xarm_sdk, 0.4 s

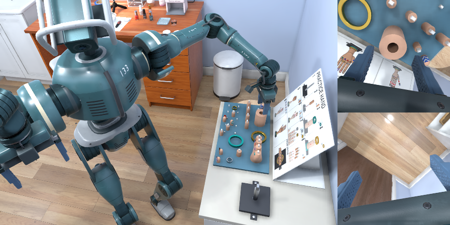R 306 -282 490, 0 0 -100, 0 100 0, 110. L 290 597 119, 0 0 -100, -85 53 0, 62. Base. Camera 837 -217 1036, -61 36 -70, 59 80 -10
right.set_servo_cartesian([306.3, -282.1, 490.0, 180.0, 0.0, 179.9])
right.set_gripper_position(850)
left.set_servo_cartesian([290.4, 597.4, 118.6, -179.9, 0.1, -121.9])
left.set_gripper_position(478)
base.move(0.0, 0.0, 0.0)

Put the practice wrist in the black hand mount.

left.set_servo_cartesian([291.6, 594.2, 90.8, -179.9, 0.1, -122.0])
